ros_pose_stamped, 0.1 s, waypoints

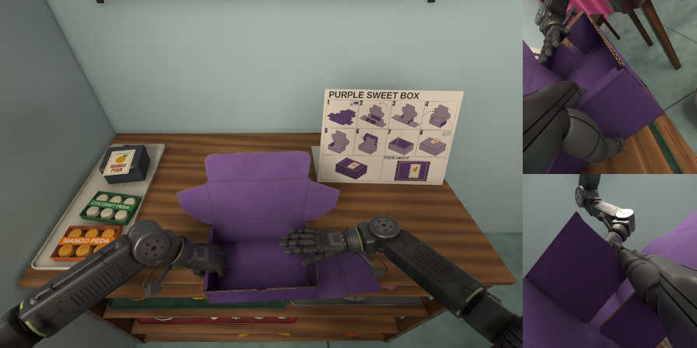R 410 -115 864, -5 60 -80, -2 80 60, 25, tips 47 87 63, 22 121 82, 3 129 85, -15 122 82, -33 103 71. L 374 118 859, 2 0 -100, -11 99 -1, 8, tips 13 -29 104, 18 -50 105, 4 -51 104, -11 -53 102, -24 -55 91. Base. Camera 132 -1 1471, 69 -1 -72, -1 -100 0
right_pose: {position: {x: 0.4098, y: -0.1148, z: 0.8642}, orientation: {x: 0.017, y: -0.948, z: -0.318, w: 0.023}}
right_gripper: {position: 0.0251}
right_thumb: {thumb_x: 0.0471, thumb_y: 0.0871, thumb_z: 0.0626}
right_index: {index_x: 0.0224, index_y: 0.1205, index_z: 0.0815}
right_middle: {middle_x: 0.0033, middle_y: 0.1290, middle_z: 0.0854}
right_ring: {ring_x: -0.0146, ring_y: 0.1217, ring_z: 0.0820}
right_little: {little_x: -0.0335, little_y: 0.1035, little_z: 0.0714}
left_pose: {position: {x: 0.3743, y: 0.1176, z: 0.8595}, orientation: {x: -0.054, y: 0.998, z: -0.002, w: 0.008}}
left_gripper: {position: 0.0083}
left_thumb: {thumb_x: 0.0130, thumb_y: -0.0293, thumb_z: 0.1035}
left_index: {index_x: 0.0180, index_y: -0.0496, index_z: 0.1048}
left_middle: {middle_x: 0.0037, middle_y: -0.0509, middle_z: 0.1045}
left_ring: {ring_x: -0.0106, ring_y: -0.0526, ring_z: 0.1015}
left_little: {little_x: -0.0243, little_y: -0.0553, little_z: 0.0912}
base: {forward: 0.0000, left: 0.0000, turn_left: 0.000}

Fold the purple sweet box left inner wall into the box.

right_pose: {position: {x: 0.4090, y: -0.1153, z: 0.8645}, orientation: {x: 0.017, y: -0.948, z: -0.316, w: 0.021}}
right_gripper: {position: 0.0256}
right_thumb: {thumb_x: 0.0464, thumb_y: 0.0869, thumb_z: 0.0627}
right_index: {index_x: 0.0220, index_y: 0.1208, index_z: 0.0813}
right_middle: {middle_x: 0.0032, middle_y: 0.1281, middle_z: 0.0861}
right_ring: {ring_x: -0.0147, ring_y: 0.1211, ring_z: 0.0815}
right_little: {little_x: -0.0334, little_y: 0.1027, little_z: 0.0710}
left_pose: {position: {x: 0.3724, y: 0.1177, z: 0.9289}, orientation: {x: -0.055, y: 0.998, z: -0.003, w: 0.000}}
left_gripper: {position: 0.0139}
left_thumb: {thumb_x: 0.0130, thumb_y: -0.0273, thumb_z: 0.1035}
left_index: {index_x: 0.0180, index_y: -0.0526, index_z: 0.1048}
left_middle: {middle_x: 0.0037, middle_y: -0.0539, middle_z: 0.1045}
left_ring: {ring_x: -0.0106, ring_y: -0.0550, ring_z: 0.1015}
left_little: {little_x: -0.0241, little_y: -0.0576, little_z: 0.0912}
base: {forward: 0.0001, left: -0.0003, turn_left: -0.001}
